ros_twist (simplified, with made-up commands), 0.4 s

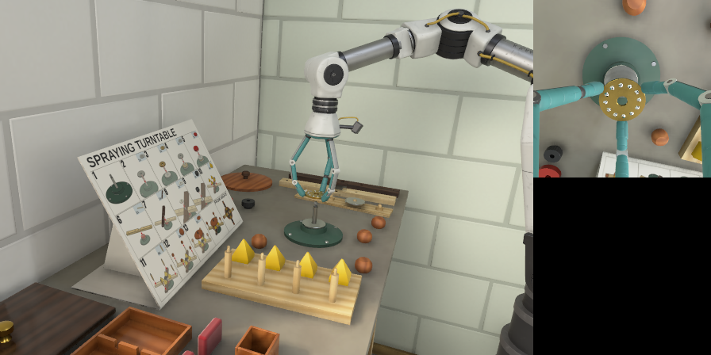R 481 209 913, 0 1 -100, -43 90 1, 52, tips 0 -32 199, 28 17 199, -29 16 199. Base. Camera -296 874 1270, 79 -53 -30, -54 -84 5

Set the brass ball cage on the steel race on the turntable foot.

twist: {linear: {x: -0.001, y: -0.001, z: -0.043}, angular: {x: 0.00, y: 0.00, z: 0.00}}
gripper: {position: 0.037}
thumb: {thumb_x: 0.000, thumb_y: 0.000, thumb_z: 0.000}
index: {index_x: 0.000, index_y: 0.000, index_z: 0.000}
middle: {middle_x: 0.000, middle_y: 0.000, middle_z: 0.000}
cmd_vel: {linear: {x: 0.000, y: 0.000}, angular: {z: 0.000}}
